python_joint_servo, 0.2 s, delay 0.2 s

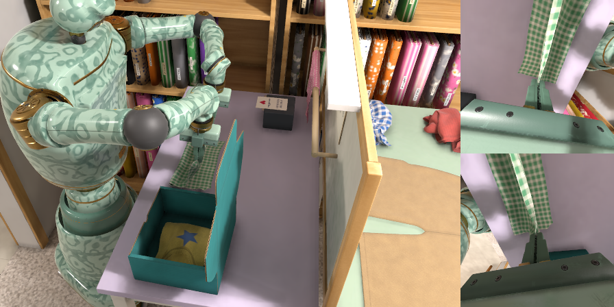R joints 118 16 -113 106 -98 84 -32, 427 -45 113, -9 -3 -100, 100 1 -9, 2. L joints 95 41 -87 117 127 -111 23, 425 148 115, -10 -2 -99, -99 -2 10, 3. Torso joints 250. Base. Camera 675 -936 944, -12 74 -66, 99 17 0
right.servo_j([2.055, 0.287, -1.980, 1.849, -1.713, 1.461, -0.566])
right.gripper.move(0.002)
left.servo_j([1.664, 0.715, -1.527, 2.037, 2.214, -1.932, 0.397])
left.gripper.move(0.003)
torso.move(0.250)
base.move(0.000, 0.000, 0.000)

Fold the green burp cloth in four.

right.servo_j([2.110, 0.314, -1.923, 1.930, -1.641, 1.524, -0.560])
right.gripper.move(0.004)
left.servo_j([1.765, 0.739, -1.541, 2.133, 2.363, -1.952, 0.485])
left.gripper.move(0.005)
